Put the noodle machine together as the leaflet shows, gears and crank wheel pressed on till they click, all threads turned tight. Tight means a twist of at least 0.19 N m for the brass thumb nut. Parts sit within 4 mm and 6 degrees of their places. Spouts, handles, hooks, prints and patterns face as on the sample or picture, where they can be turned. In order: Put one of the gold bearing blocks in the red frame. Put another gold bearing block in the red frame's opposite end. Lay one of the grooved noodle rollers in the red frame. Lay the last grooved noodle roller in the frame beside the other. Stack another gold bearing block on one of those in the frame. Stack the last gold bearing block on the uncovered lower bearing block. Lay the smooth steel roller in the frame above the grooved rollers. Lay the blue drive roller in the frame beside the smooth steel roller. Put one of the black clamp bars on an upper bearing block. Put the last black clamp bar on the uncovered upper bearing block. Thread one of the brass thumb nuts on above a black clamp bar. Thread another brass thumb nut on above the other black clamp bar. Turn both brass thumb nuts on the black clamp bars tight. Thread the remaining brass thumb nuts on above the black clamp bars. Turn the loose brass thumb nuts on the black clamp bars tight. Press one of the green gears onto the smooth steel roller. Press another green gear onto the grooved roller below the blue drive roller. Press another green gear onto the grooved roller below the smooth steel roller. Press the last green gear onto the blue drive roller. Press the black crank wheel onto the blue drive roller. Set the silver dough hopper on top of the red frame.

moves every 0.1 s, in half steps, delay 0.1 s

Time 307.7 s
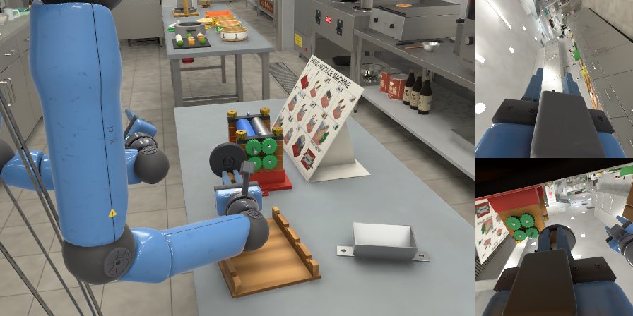C525 R492628497483500598402500483014e450598386 L428603527459491591445582483043e374598465

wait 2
R515500503
R533500507
R550500509502502499500
R561500512 L500500500
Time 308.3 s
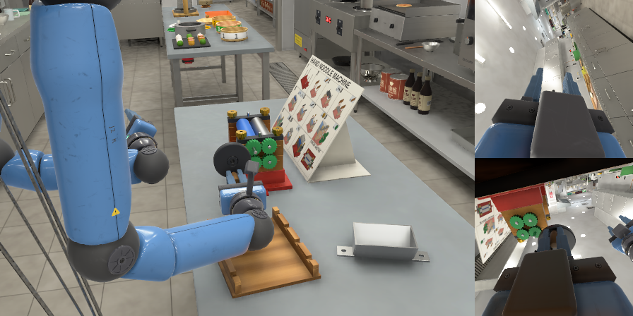C525 R496628497483500598402500483014e452598389 L428603527459491591445582483043e374598465

R561500515
R551500518
R528500519
R506500519
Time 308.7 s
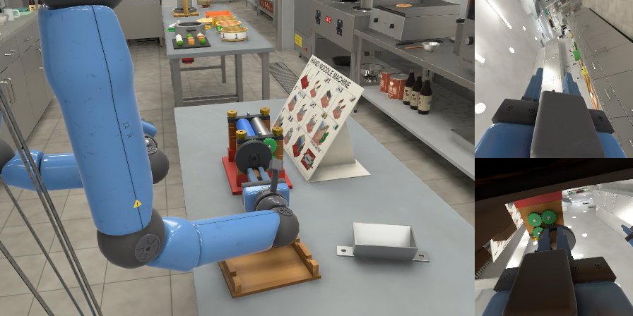C525 R508628501483500599401500483014e460598396 L428603527459491591445582483043e373598465

R496498518
R497498515
R497498520
R497498527
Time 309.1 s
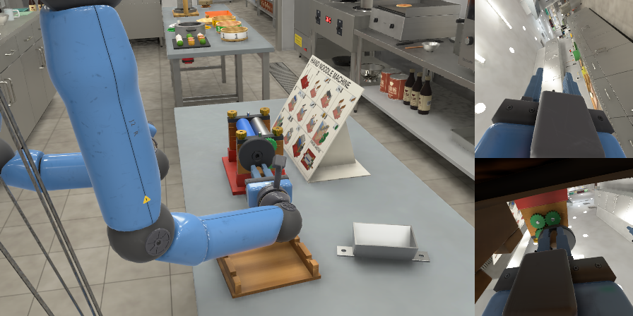C525 R509628504484500599401500484014e462598398 L428603527459491591445582483043e374598465

R495498528
R495498523
R498498513
R497498504499500498500
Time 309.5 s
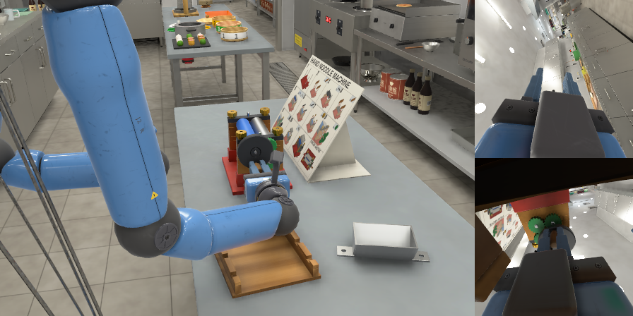C525 R508628510484500599401500484014e464598401 L428603527459491591445582483043e374598465

R497498504499500498500
hold
hold
R499498503
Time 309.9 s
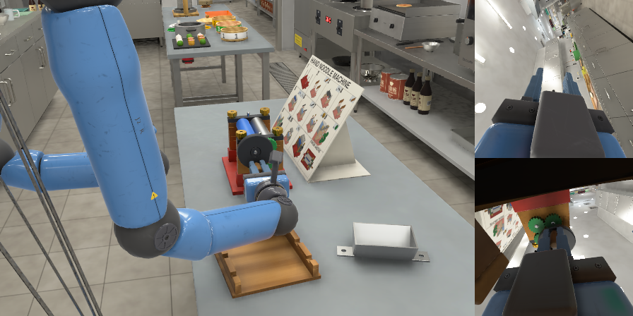C525 R508628510485500599401501485014e464598400 L428603526459491591445582483043e374598465

R498498501500498500510
R498498501500498500509
hold
hold
R499498498
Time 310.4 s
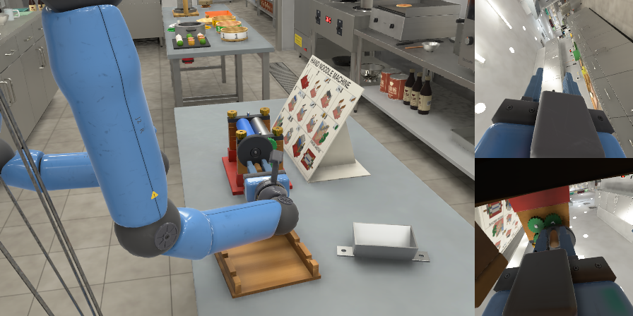C525 R508628510484500599401501484024e464598401 L428603527459491591445582483043e373598465

R499486498
R500472500
R499464503
R498464508
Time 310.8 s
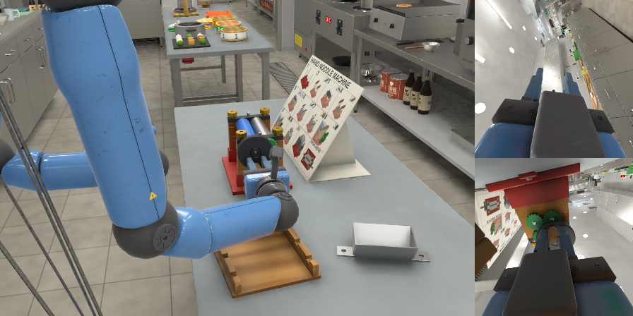C525 R508625510484500599401501484023e464598400 L428603527459491591445582483043e374598465

R497478515
R497492520
R496498523
R496498530
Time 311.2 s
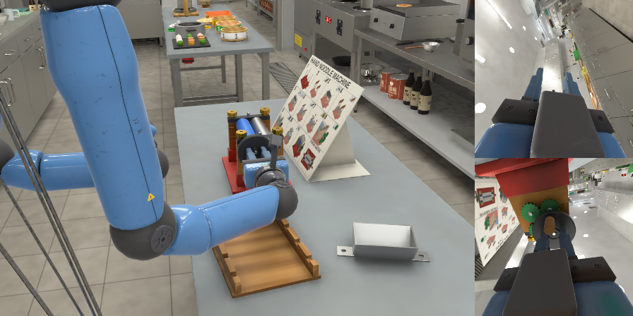C525 R508620512484500599401501484023e463598400 L428603526459491591445582483043e374598465

R494500535 L498502505500500500500
R493500538
R493500538
hold
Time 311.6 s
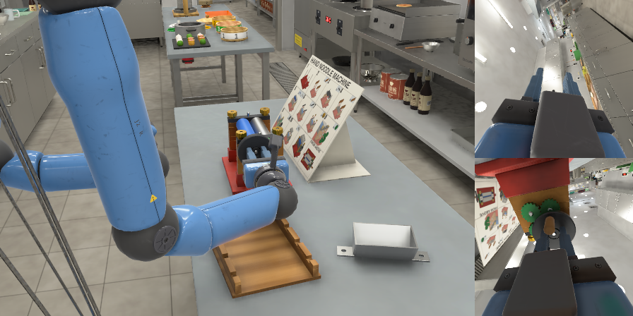C525 R508620512484500599401501484023e464598400 L429602525459490591445582484043e374598465

R495500528
R496500518
R497500506
R498502496
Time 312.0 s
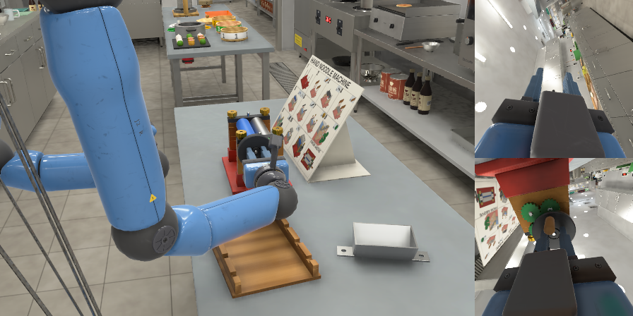C525 R508620512484500599401501484023e463598400 L428602526459490591445582484043e373598465

R501516493
R500534491
R501536493500500500500
R502530495
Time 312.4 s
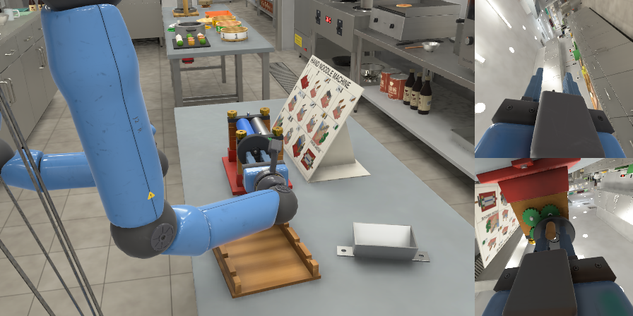C525 R508624511483500599401501483023e463598400 L428603527458491590445582483043e373598465

R501518497
hold
hold
R498498501500500500477
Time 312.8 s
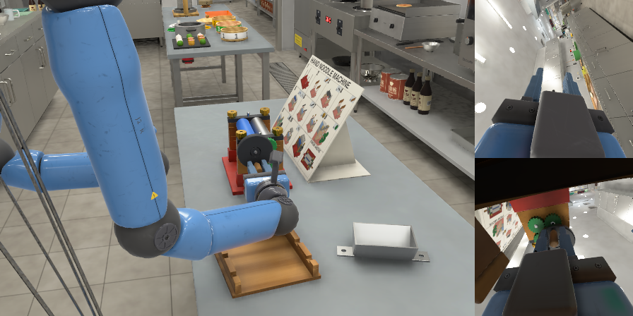C525 R508628510484500599401501484023e464598401 L428603527459490591445582483043e373598465

hold
R500500500
hold
hold
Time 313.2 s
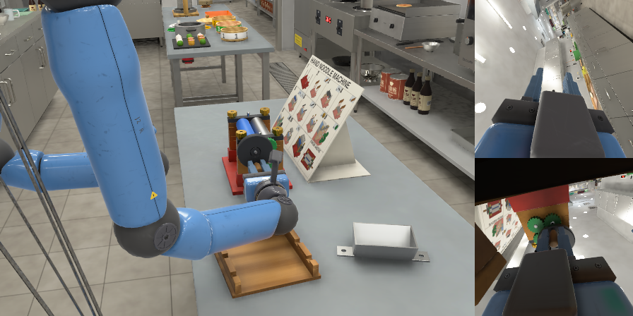C525 R508628510484500599401501484015e464598401 L428603527459490591445582483043e373598465

hold
hold
R501500497
hold
R500500496
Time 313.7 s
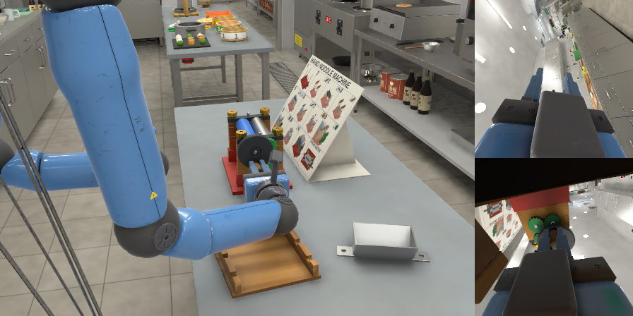C525 R508628510484500599401501484014e464598400 L428603527459490591445582483043e374598465

R501500493
R501500493
R501500493
hold
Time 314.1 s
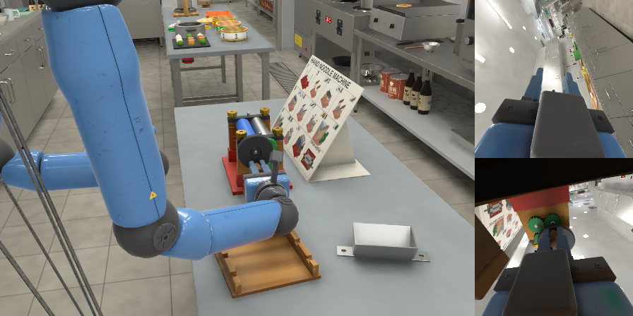C525 R508628510484500599401501484014e464598400 L428603527459491591445582483043e373598465

hold
R501500493
hold
hold
R501500490500500500516
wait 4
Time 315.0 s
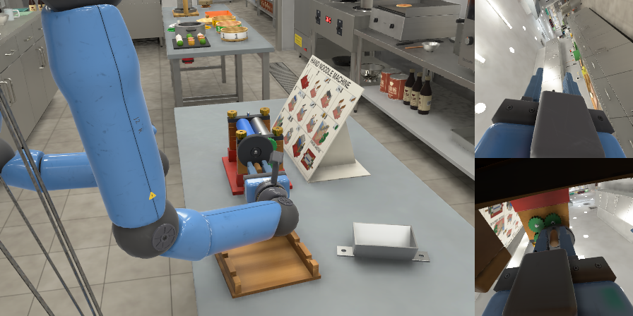C525 R508628508484500599401501484030e464598400 L428603527459491591445582483043e374598465

hold
R499500503
hold
hold
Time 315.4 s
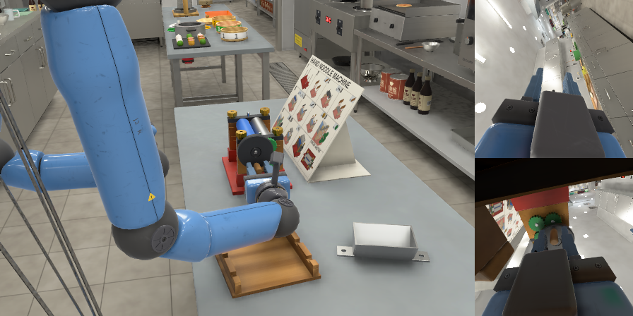C525 R509628508484500599401501484030e464598400 L428603527459490591445582483043e374598465

hold
hold
hold
hold
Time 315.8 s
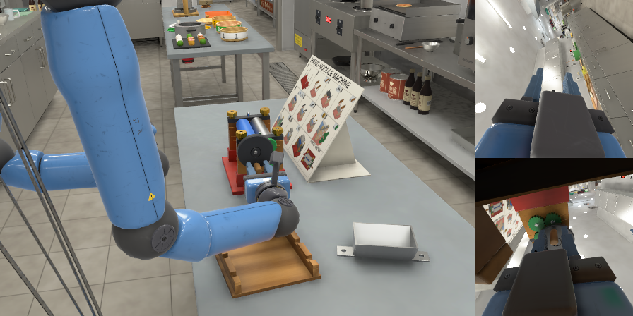C525 R508628508484500599401501484030e464598400 L428603527459490591445582483043e374598465

hold
hold
R504500482
R508500461499500498540
R516498439494500494540
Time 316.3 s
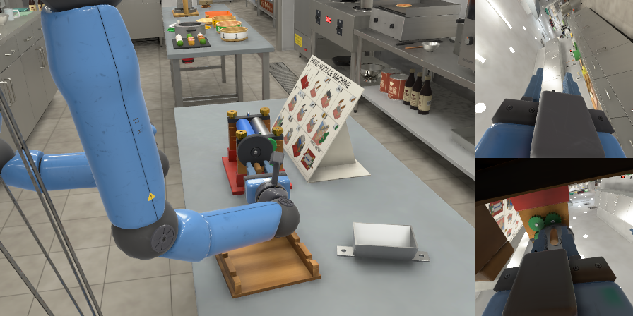C525 R509628507484500599401501484030e463598399 L428603527459490591445582483043e373598465

R527492424488498486540
R541486430473494471540
R557480441459492459540
R566482446452488454529
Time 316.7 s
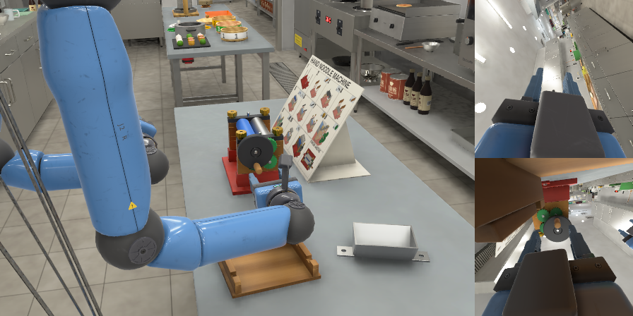C525 R515626492483513598402511481065e459598395 L428603527459490591445582484043e374598465

R569484446451484452500
R572488444451478452500
R575492441450474454500
R579496436450472459500
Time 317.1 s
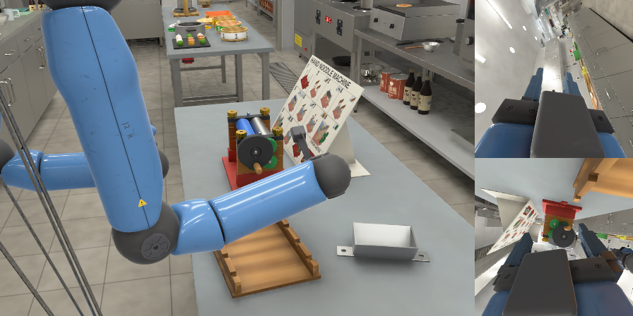C525 R529623480484552584414534462094e466598398 L428603527459490591445582483043e373598465

R582500432451468461500
R580504433450464463500
R579508436449462466500
R576508442450462468500
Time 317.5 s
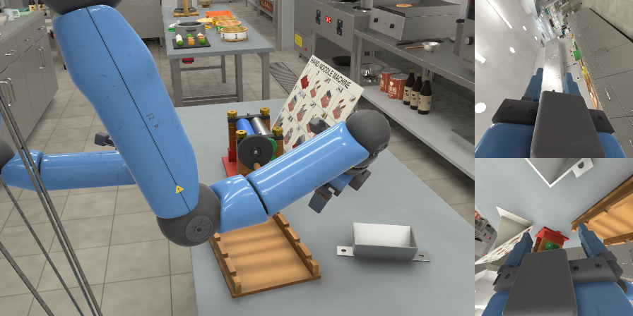C525 R547623465488583555438537431094e482594404 L428603527459490591445582483043e373598465

R570508448451460472500
R561508457454462479500
R553510464462466484500
R542514472469472490500
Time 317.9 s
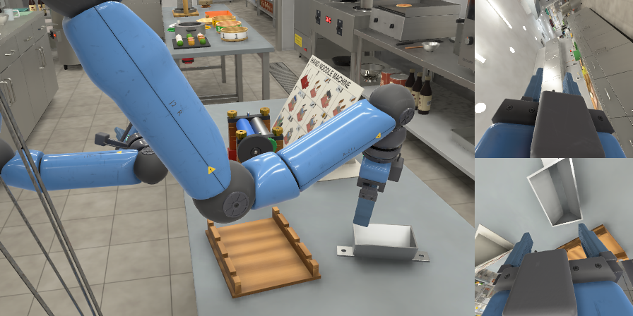C525 R562626453495598520467517407094e494589410 L428603527459490591445582483043e373598465

R530518479476480493500
R518518488484488495500
R511514494491494496500
R504508498
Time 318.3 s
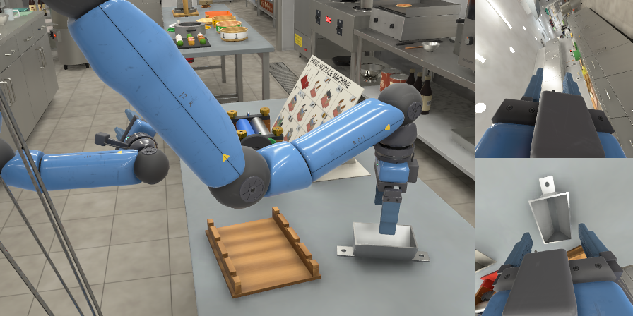C525 R569629449499600501483501401094e499585414 L428603527459490591445582483043e373598465

hold
hold
hold
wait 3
R500512500
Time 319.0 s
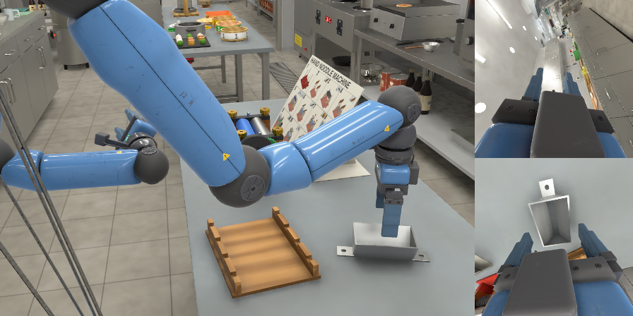C525 R569631448500600500484500401094e499585414 L428603527459490591445582483043e374598465

R501528502
R501538502
R500542500
R498538501
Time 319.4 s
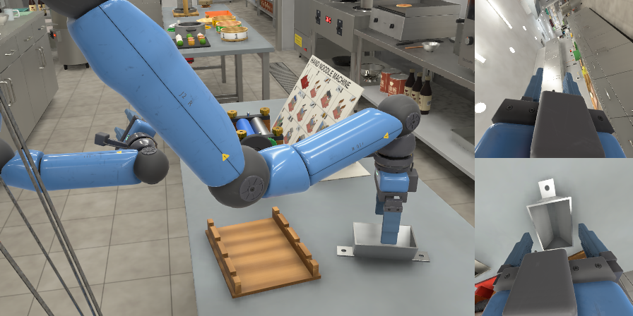C525 R570636449500600500484500401094e498586414 L428603527459490591445582483043e374598465

R498528501
R500514500
hold
hold
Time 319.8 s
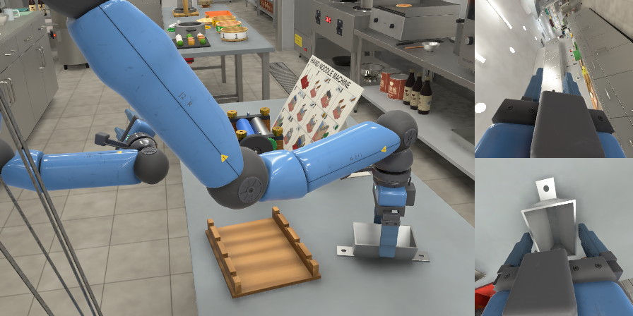C525 R569642449500600500484499401094e498586414 L428603527459490591445582483043e373598465

hold
hold
R500498500500500500495
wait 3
R500500500500500500495
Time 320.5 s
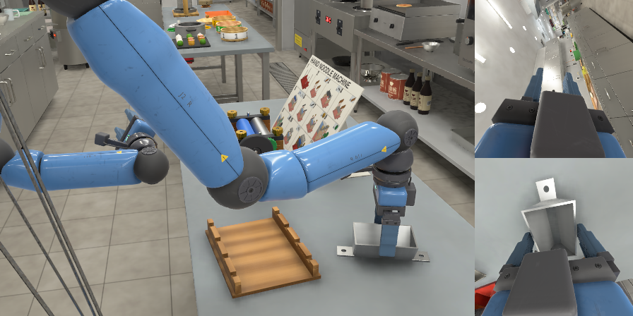C525 R569642449500600500484500401089e498586414 L428603527459490591445582483043e374598465

hold
R499500498500500500495
hold
R498500501500500500495
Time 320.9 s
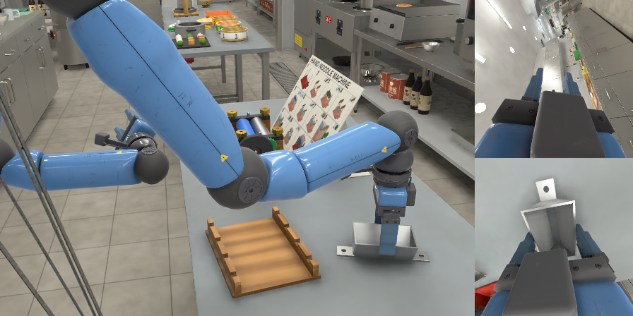C525 R569642449500600500484500401080e498586414 L428603527459490591445582483043e374598465

hold
hold
hold
R500482500
R498462505502502499500
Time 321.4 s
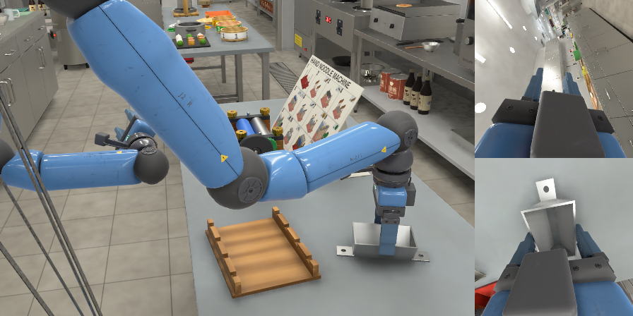C525 R569642449500600500484500401079e498586413 L428603527459490591445582483043e374598465

R494436531509512495500
R485416561516524491500
R480410584523532487500
R475414600529536486500
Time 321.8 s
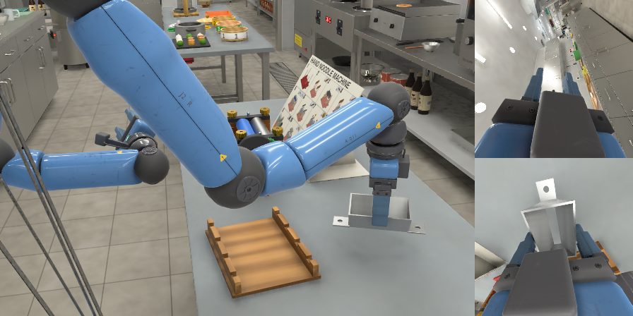C525 R567627458505600508472509405079e497586415 L428603527459490591445582483043e374598465

R472420607530536488500
R470424608531536490500
R467426610535534492500
R462430610536532491500
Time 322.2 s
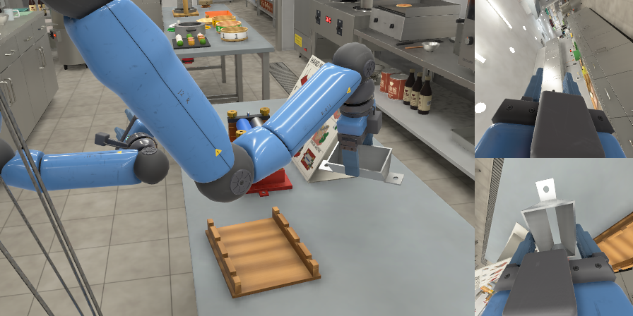C525 R561610481519594527449533421079e493586420 L428603527459490591445582483043e374598465

R456434611535528492500
R448442609531522494500
R434456605525514495500
R421470598516510496500
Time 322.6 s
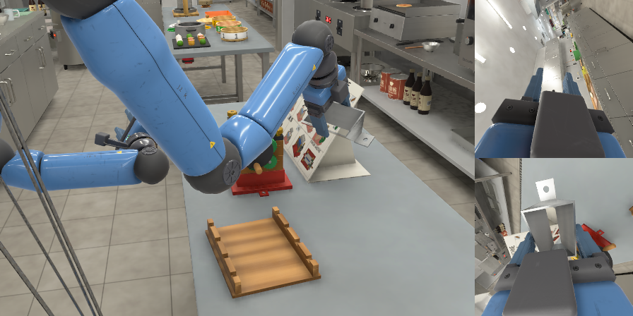C525 R551597506530584544437553442079e488586427 L428603527459490591445582483043e374598465

R407488588504508503500
R395498576493508513500
R389502568484516525500
R388500562477526533500
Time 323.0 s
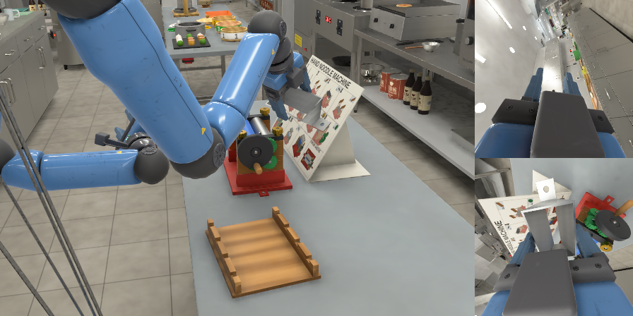C525 R529595524529586542430549447079e481584436 L428603527459490591445582483043e374598465

R389496559473536538500
R395494558472542536500
R411496549473542531500
R427502538476536527500
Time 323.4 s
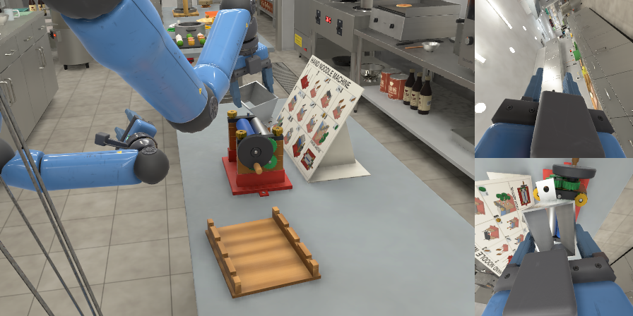C525 R506595538512598516408517464079e477570455 L428603527459490591445582483043e374598465

R445510528481530520500
R460518519486522512500
R476520511492512507500
R490514503497506504500
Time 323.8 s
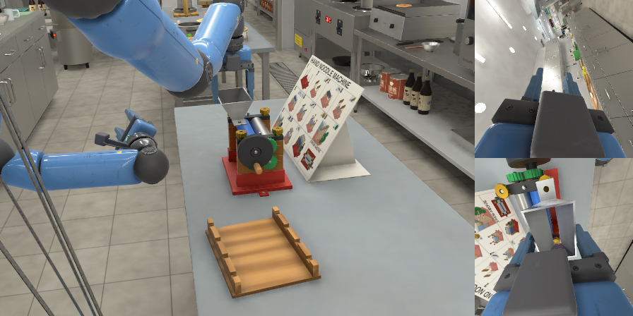C525 R495598543501600501402501482079e475558467 L428603527459490591445582483043e374598465

R496506502
hold
R500498500500500500500
hold
hold
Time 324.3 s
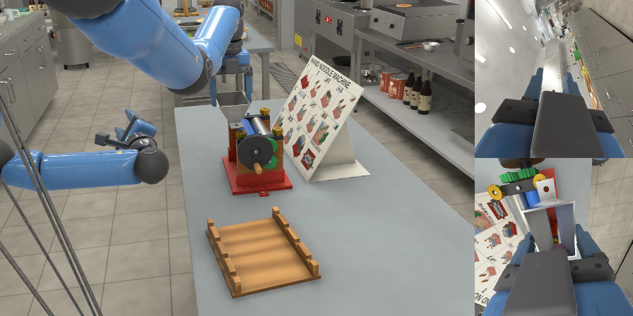C525 R494600544500600500401500484079e475557467 L428603527459490591445582483043e373598465

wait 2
R512496498
R524498498
R533498498
R539498497
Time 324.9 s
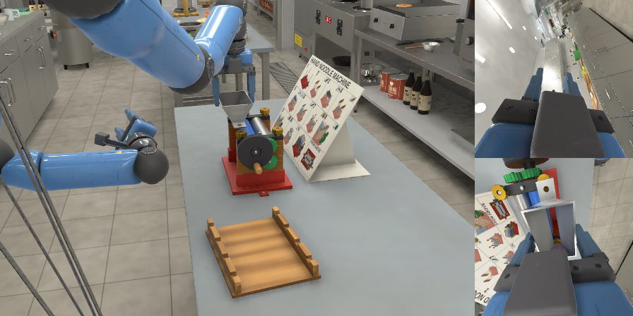C525 R496600544500600500401500484079e476556468 L428603527459490591445582483043e373598465

R542498497
R540500498500502500500
R530504500
R520510498
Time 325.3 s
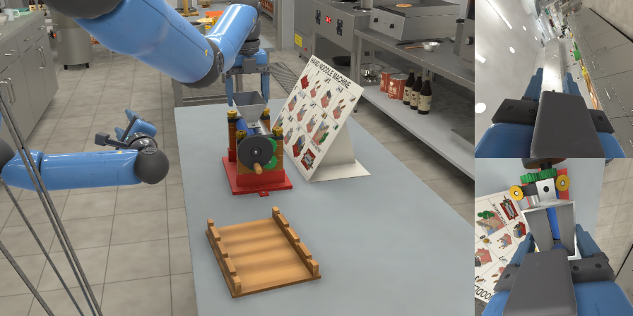C525 R505600543500600500401500484079e481553468 L428603527459490591445582483043e374598465

R511514499
R502516499
R499516498
R499514498
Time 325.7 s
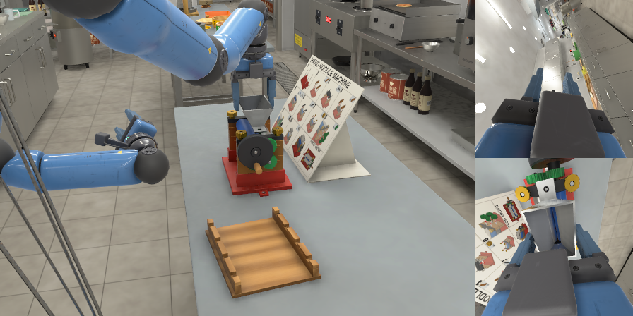C525 R508603543500600500401500485079e482552468 L428603527459490591445582483043e373598465

R500512500
R500510500
hold
hold
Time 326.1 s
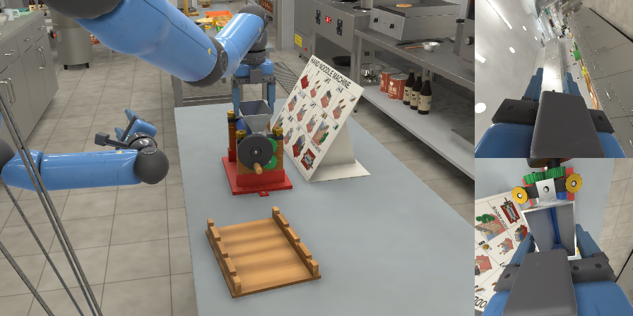C525 R508606543500600500401500484079e482553468 L428603527459490591445582483043e373598465

hold
hold
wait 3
R500500500500500500515
hold
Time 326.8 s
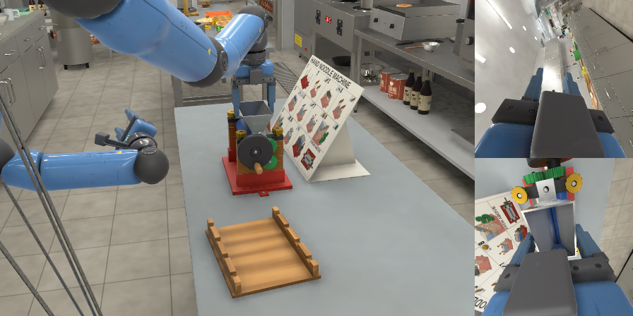C525 R508607543500600500401500484079e482553468 L428603527459490591445582483043e374598465

hold
hold
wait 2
R497498499
hold
